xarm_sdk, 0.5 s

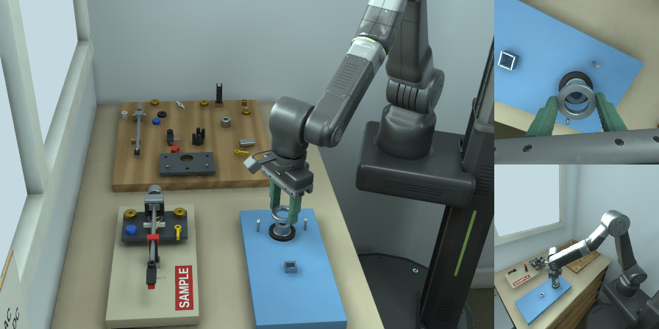R 305 482 89, 0 0 -100, 76 -65 1, 50. Base. Camera 162 1512 888, 18 -81 -55, -97 -24 4
arm.set_servo_cartesian([305.1, 481.8, 89.0, 179.7, 0.1, 49.5])
arm.set_gripper_position(389)
base.move(0.0, 0.0, 0.0)

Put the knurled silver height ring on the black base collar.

arm.set_servo_cartesian([304.8, 482.4, 59.0, 179.7, 0.1, 49.5])
arm.set_gripper_position(312)
base.move(-0.1, 0.0, 0.0)
